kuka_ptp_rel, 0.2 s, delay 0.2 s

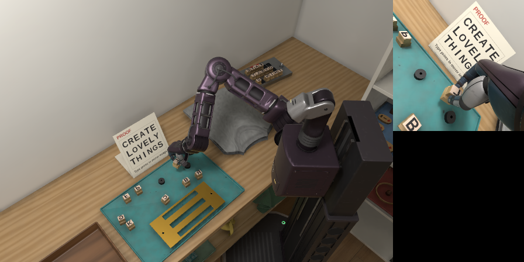R joints 119 27 -134 120 65 -73 130, 482 -125 90, -1 0 -100, 83 -55 -1, 7, tips 12 24 105, 13 50 106, 5 37 55, -8 35 49, -18 34 44. Torso joints 593. Base. Camera 384 696 1246, 1 -65 -76, -100 -3 1

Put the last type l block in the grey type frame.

PTP_REL {A1 3.83, A2 9.08, A3 -5.50, A4 2.34, A5 -3.59, A6 2.32, A7 -4.83}
GRIP(0.0)
